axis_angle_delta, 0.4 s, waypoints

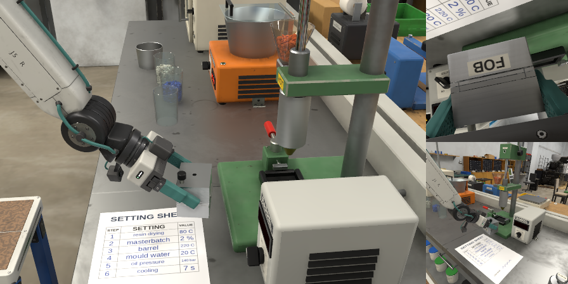R 158 -604 75, -13 -81 -57, 99 -16 0, 80. Camera -528 -565 569, 86 -9 -50, -10 -99 0

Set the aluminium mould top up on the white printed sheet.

position: -6.0 6.6 -1.3; rotation: -0.02 0.03 -1.00 6.4; gripper: 7.1
